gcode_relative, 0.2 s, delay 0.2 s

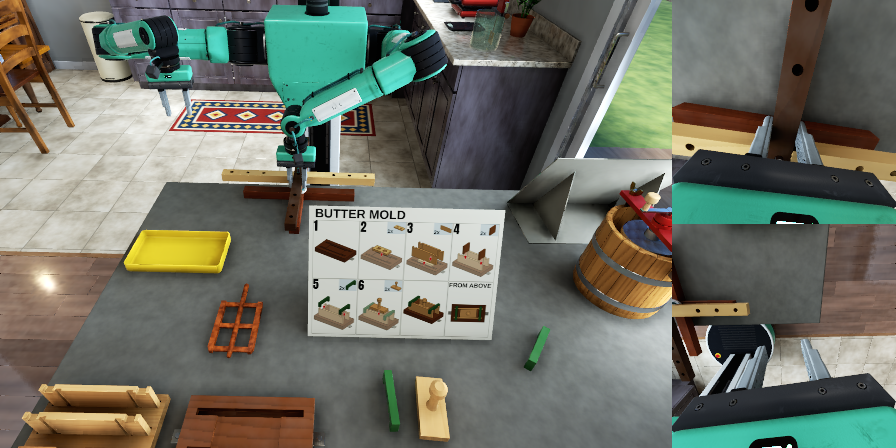R 404 -385 284, 0 0 -100, 15 -99 0, 46. L 462 -49 81, 0 0 -100, -2 -100 0, 30. Base. Camera 1465 60 787, -76 1 -65, -1 100 2

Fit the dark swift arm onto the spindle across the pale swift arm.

T2 G91 G1 X0.4 Y-0.8 Z11.8 A0.0 B0.0 C0.0 S47.7
